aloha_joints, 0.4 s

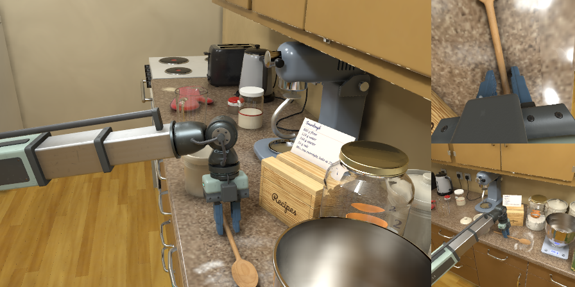R joints 14 101 129 129 -10 -96 75, 781 -218 16, 4 -19 -98, -100 -1 -4, 27. Camera 608 -926 552, 18 89 -41, 98 -19 1
[0.241, 1.757, 0.129, 0.129, -0.173, -1.672, 1.301, 0.29]

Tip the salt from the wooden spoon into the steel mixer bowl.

[0.241, 1.766, 0.129, 0.129, -0.173, -1.680, 1.300, 0.75]
